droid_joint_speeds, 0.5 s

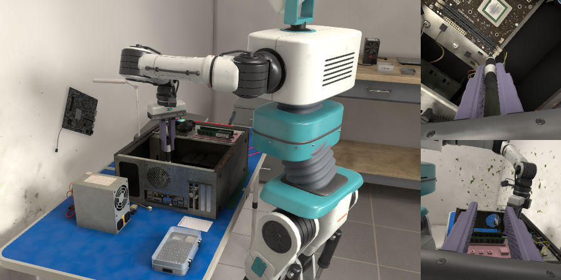R joints 74 57 -95 64 -2 96 -110, 448 -223 352, -23 97 1, 97 23 0, 42. L joints 92 26 -111 88 -87 70 -138, 492 124 150, 0 -1 -100, 32 95 0, 17. Torso joints 384. Base. Camera -555 1032 739, 63 -68 -38, -73 -68 1

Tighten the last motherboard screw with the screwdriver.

[-0.01, 0.00, 0.00, -0.01, 0.00, 0.00, -0.01, 0.67, 0.02, 0.00, 0.00, -0.01, 0.04, 0.01, 1.17, 1.00, 0.006, 0.000, 0.000, 0.000]
